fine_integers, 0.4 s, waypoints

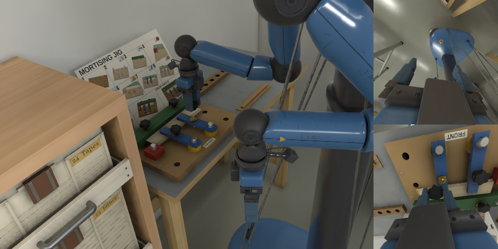R 344 -243 905, -1 0 -100, 47 88 -1, 36. L 139 216 925, 0 0 -100, 0 -100 0, 94. Base. Camera 139 819 1596, 18 -79 -58, -98 -14 -11
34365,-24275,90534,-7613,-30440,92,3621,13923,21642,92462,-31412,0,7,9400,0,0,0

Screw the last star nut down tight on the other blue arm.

34629,-22019,89673,-4940,-31000,19,2660,13930,21618,92466,-31414,0,3,9400,-4,3,0
